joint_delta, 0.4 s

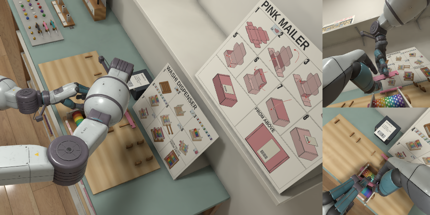R joints 106 19 -91 69 92 -84 40, 761 18 150, -67 -4 -74, 72 19 -67, 1, tips 21 46 153, 29 67 155, 6 68 154. L joints 39 32 -42 117 -39 -44 85, 734 55 149, 76 -27 -59, -63 -13 -76, 14, tips 22 -34 153, 23 -83 155, 9 -54 92. Torso joints 477. Base. Camera 403 -839 1388, 39 48 -79, 88 -45 16

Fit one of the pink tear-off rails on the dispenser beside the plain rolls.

R500508500517492509514499t502518494i500485494m500494497 L518548497551618451450500t500501500i500500500m499500501 B500500500
